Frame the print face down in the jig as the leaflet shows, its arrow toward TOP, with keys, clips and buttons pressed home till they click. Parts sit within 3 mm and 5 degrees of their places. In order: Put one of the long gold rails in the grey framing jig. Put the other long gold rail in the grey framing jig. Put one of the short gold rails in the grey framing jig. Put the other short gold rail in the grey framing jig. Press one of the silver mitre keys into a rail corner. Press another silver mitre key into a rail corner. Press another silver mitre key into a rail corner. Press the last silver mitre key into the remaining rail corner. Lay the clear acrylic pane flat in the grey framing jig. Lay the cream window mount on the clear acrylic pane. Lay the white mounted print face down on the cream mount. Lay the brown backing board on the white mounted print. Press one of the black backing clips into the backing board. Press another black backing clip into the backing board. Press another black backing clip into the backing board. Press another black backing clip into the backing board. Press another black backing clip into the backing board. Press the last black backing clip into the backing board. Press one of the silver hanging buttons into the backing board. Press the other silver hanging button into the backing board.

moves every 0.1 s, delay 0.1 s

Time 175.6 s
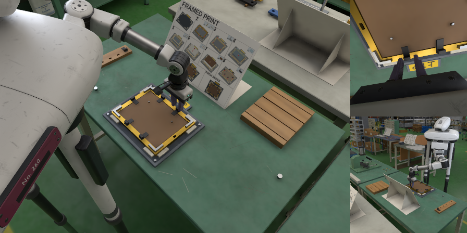C552 R505718434500600500429500571028e422633458

R467488551500478500500
R465493553500476500500
R465496554500476500503
R465497555500476500500
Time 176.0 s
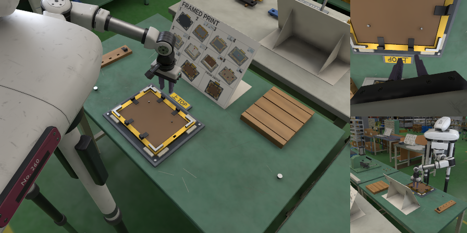C552 R492712453500600500412500547031e405629456

R464498555500476500500
R464499554500476501500
R465500554500476501500
R465500554500476500500
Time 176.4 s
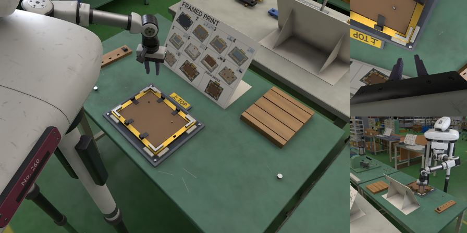C552 R477711476500600500401500513031e393629453

R464501555500476500500
R464502555500476500500
R465503554501476501500
R465504554501476501500
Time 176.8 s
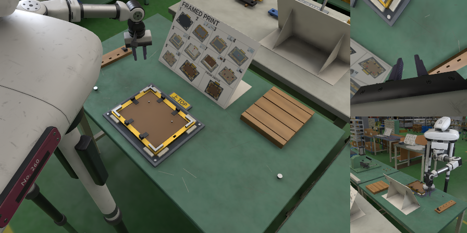C552 R461711499501600499403500478031e388631451

R466506553500477500500
R467510551500478500500
R474516540501483501500
R484519526501488501500
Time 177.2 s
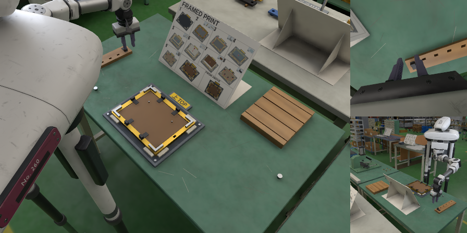C552 R446713521501600499416500446031e391636453

R493514512
hold
R500500500501500500500
hold
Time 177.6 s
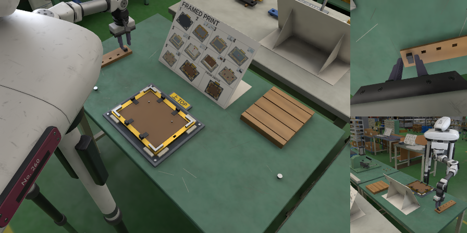C552 R442718528500600499422500437031e394641454

hold
hold
R500507501
R499513501
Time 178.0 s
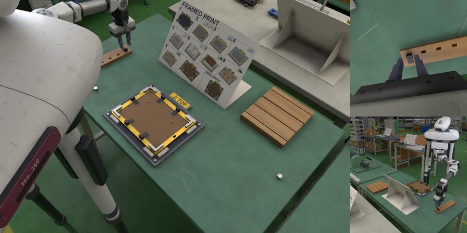C552 R442718528500600500422500437031e394641454

R499515500
R499512499
R500508499
hold
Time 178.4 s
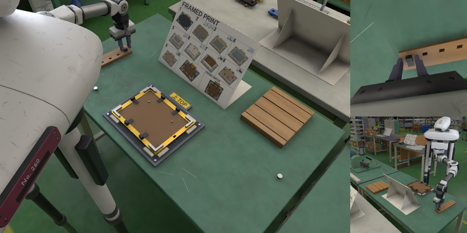C552 R442724528500600500422500437031e395643454

hold
R500499500500500500469
hold
R500500500
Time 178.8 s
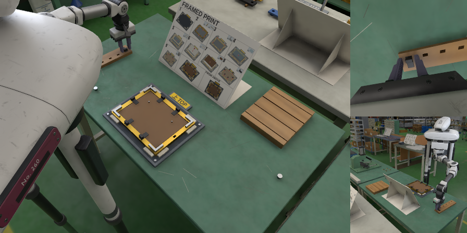C552 R442724528500600500422500437031e395644454

hold
hold
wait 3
R500492499
R502484496
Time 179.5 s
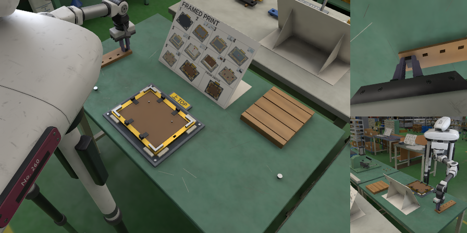C552 R442724528500600500422500437017e395644454

R509480482500499500500
R517483464
R523487451
R527492444499499500500
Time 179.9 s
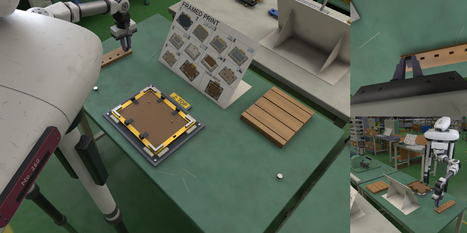C552 R445718521500600501423500437017e390638453

R528495441
R528497440499499500500
R528497440
R529498440499498499500
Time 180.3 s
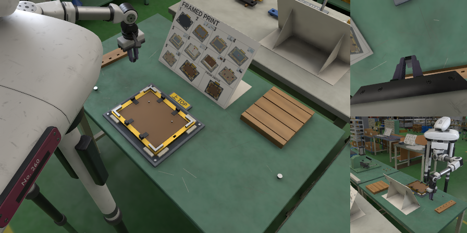C552 R457715496500600501423500436017e384631450

R528498441
R528498441500499500500
R528498440500499500500
R529498440
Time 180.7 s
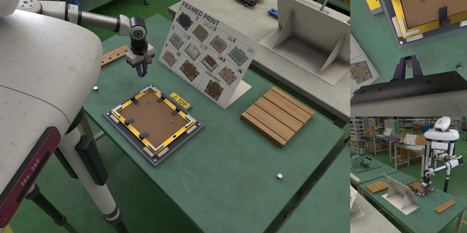C552 R469714471500600501425500434017e386626450

R528499441499499500500
R528499441499499500500
R528498441499499500500
R528498441500499500500
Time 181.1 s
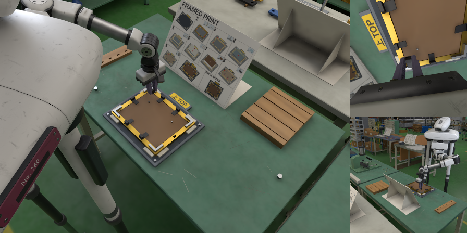C552 R481714446500600500426500433017e397624453

R528499441500499500500
R528501441499499500500
R527503441499499500500e554510505
R526505444500499500500e556512502
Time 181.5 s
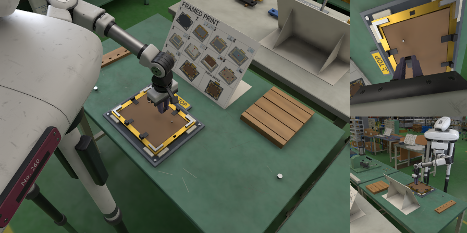C552 R493714421500600500427500432017e416625457

R521510455500499500500
R514514468
R507510484
R503503495
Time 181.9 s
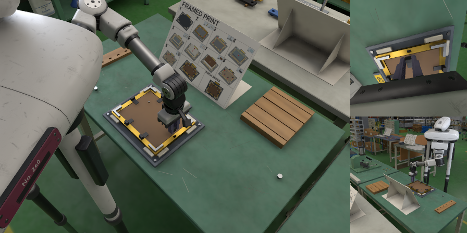C552 R502718402499600501428500431017e437630457

hold
hold
R500504500
R499508500500499500500
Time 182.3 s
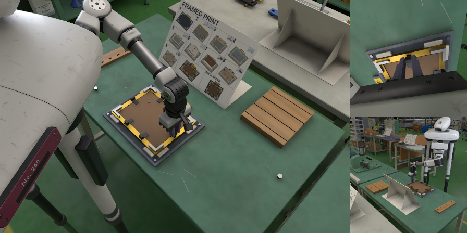C552 R503718401500600500428500431017e439631457

R499510500
R500509500
hold
hold
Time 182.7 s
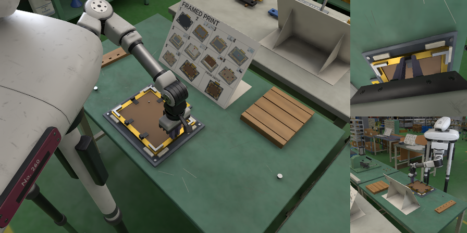C552 R503722401500600500428500430017e439633457

R500502500
hold
R500503500
R500506500
R500509500
R500509500
R500509500
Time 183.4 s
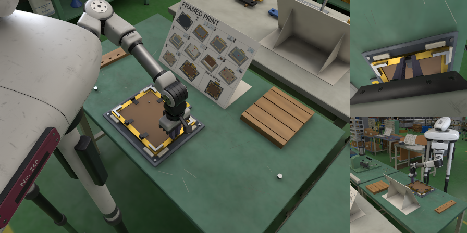C552 R503722401500600501428501430017e439633457

hold
hold
R500505500
R500502500499500500511
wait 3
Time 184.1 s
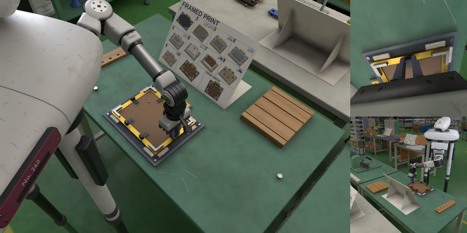C552 R503722401500600500428500430017e439633457

hold
hold
hold
hold
R502488500
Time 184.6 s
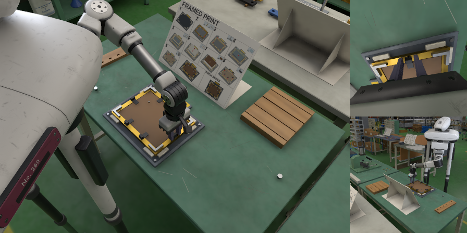C552 R503723401500600500428500430028e439633457

R506477498500498500506
R520476490500494500500
R536483483500490500500
R548490478500488501500
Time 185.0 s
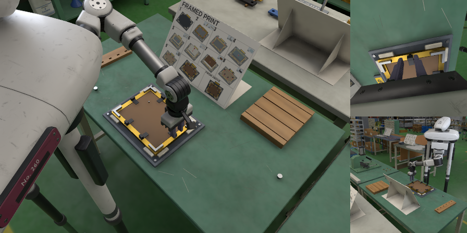C552 R504717400500600500430500429028e442630456

R552495475500486501500
R553498474500485500500
R554500475500485499500
R554501475500485500500
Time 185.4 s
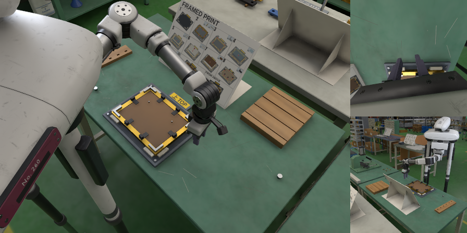C552 R528712389500600500447500415034e464631448

R553502475500485500500
R553503475501485499500
R554504475501485499500
R554505475500485499500
